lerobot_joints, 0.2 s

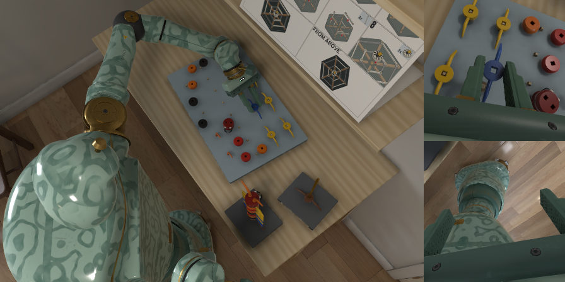R joints 117 46 -80 139 -101 116 -123, 282 -159 293, 0 0 -100, 0 -100 0, 110. L joints 75 84 -94 97 -58 47 -89, 455 382 82, 36 -61 -70, -86 -50 0, 25. Torso joints 339. Base. Camera 380 -198 1187, -6 40 -92, 99 -10 -11
{"right_j1.pos": 116.7, "right_j2.pos": 46.0, "right_j3.pos": -80.2, "right_j4.pos": 139.3, "right_j5.pos": -101.5, "right_j6.pos": 116.4, "right_j7.pos": -123.2, "right_grip.pos": 100, "left_j1.pos": 74.9, "left_j2.pos": 83.6, "left_j3.pos": -93.9, "left_j4.pos": 97.1, "left_j5.pos": -58.3, "left_j6.pos": 47.3, "left_j7.pos": -89.5, "left_grip.pos": 22, "t1.pos": 339.3, "forward.pos": 0.0, "left.pos": 0.0, "turn_left.pos": 0.0}

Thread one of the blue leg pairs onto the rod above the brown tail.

{"right_j1.pos": 116.7, "right_j2.pos": 46.0, "right_j3.pos": -80.2, "right_j4.pos": 139.3, "right_j5.pos": -101.5, "right_j6.pos": 116.4, "right_j7.pos": -123.3, "right_grip.pos": 100, "left_j1.pos": 78.5, "left_j2.pos": 83.0, "left_j3.pos": -92.5, "left_j4.pos": 107.0, "left_j5.pos": -70.2, "left_j6.pos": 43.1, "left_j7.pos": -68.8, "left_grip.pos": 13, "t1.pos": 339.3, "forward.pos": 0.0, "left.pos": 0.1, "turn_left.pos": 0.0}
